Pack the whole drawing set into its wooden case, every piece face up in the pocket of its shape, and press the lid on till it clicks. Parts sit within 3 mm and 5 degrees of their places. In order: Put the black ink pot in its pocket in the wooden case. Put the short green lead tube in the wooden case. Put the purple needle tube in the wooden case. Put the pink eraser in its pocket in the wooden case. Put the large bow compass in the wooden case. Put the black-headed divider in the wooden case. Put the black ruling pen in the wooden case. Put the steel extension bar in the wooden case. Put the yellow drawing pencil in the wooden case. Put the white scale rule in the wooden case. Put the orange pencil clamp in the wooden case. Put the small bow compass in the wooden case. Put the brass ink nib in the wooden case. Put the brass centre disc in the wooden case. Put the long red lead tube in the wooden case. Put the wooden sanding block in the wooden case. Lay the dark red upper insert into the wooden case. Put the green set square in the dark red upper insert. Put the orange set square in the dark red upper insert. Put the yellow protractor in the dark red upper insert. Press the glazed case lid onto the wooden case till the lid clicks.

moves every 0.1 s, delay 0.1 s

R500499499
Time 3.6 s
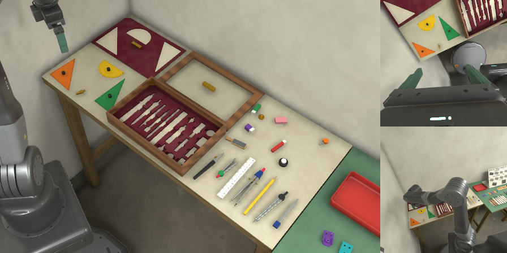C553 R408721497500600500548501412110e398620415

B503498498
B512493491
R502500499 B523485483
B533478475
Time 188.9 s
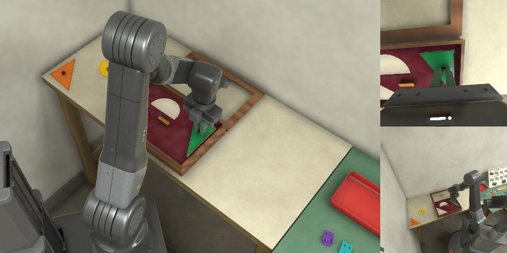C553 R512779456495600500576503435009e476648412

R501503499500500498500
R500503499500500495500
hold
hold
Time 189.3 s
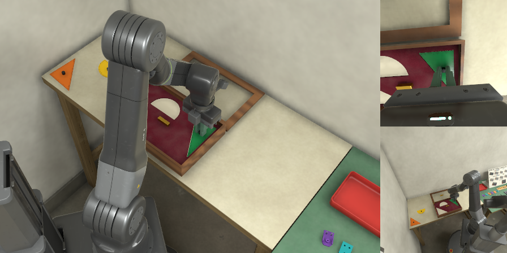C553 R512780456500600500576500435009e476649413

hold
R500500499501500500511
hold
hold
hold
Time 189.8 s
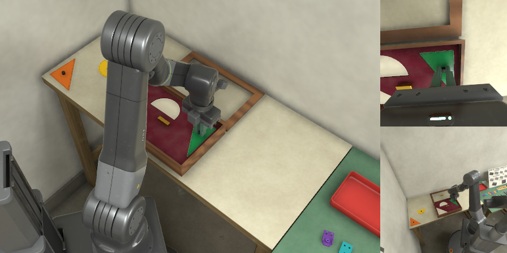C553 R512780456500600500576501435009e476648412

hold
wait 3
R500493499
R499488500
R495488502500499500500
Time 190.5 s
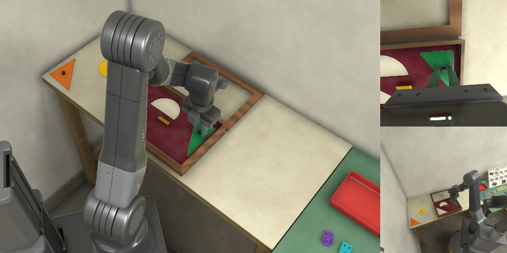C553 R512779456500600500576500435020e475648411

R489490506500498499500
R478492512500496499500
R466493519501494500500
R456494525501493500500
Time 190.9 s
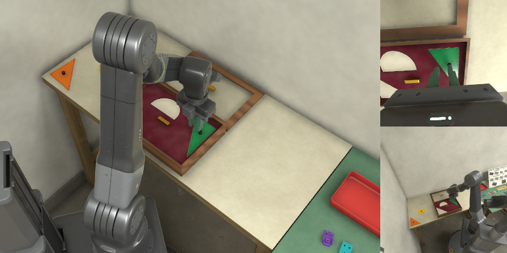C553 R506775459501600500579500438020e471646409

R449495529501491499500
R445497530502490499500
R444498531502490500504
R444498532502491500500
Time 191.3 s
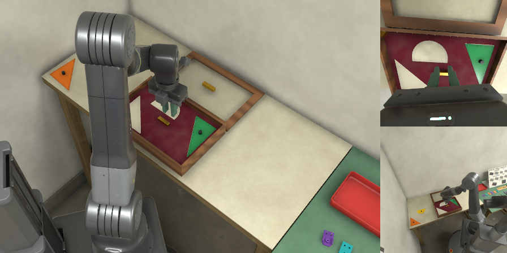C553 R485773472502600502586499449020e462647412

R444499532502491500500
R444500531502490500500
R444501531502490500500
R444503532502490500500
